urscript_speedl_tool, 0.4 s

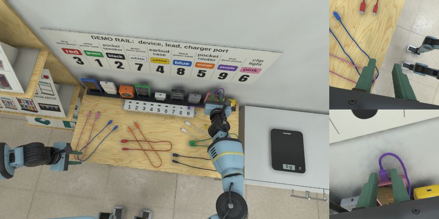R 246 943 374, 11 42 90, 99 0 -12, 23. L -385 965 76, 41 91 1, 2 0 -100, 30. Base. Camera 1123, 0 95 30, 100 0 0

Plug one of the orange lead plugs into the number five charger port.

speedl(in_tool([-0.002, 0.000, -0.019, 0.00, 0.00, 0.00]), a=5) # right
rq_move(201) # right
speedl(in_tool([0.000, 0.000, 0.000, 0.00, 0.00, 0.00]), a=5) # left
rq_move(184) # left
set_base([0.000, 0.000, 0.000])
